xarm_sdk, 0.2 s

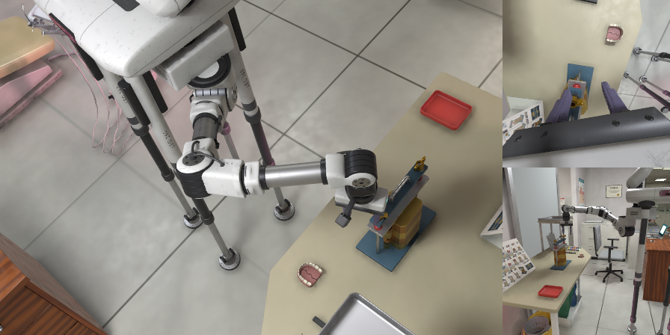R 769 13 1067, 0 0 -100, -88 -48 0, 56. Base. Camera 1197 -423 2298, -50 23 -84, 65 74 -18
arm.set_servo_cartesian([768.9, 13.4, 1066.6, -179.9, 0.1, -61.1])
arm.set_gripper_position(432)
base.move(0.0, 0.0, 0.0)

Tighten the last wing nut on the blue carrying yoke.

arm.set_servo_cartesian([751.0, 11.4, 1066.6, -180.1, 0.1, -61.1])
base.move(0.0, -0.1, 0.0)
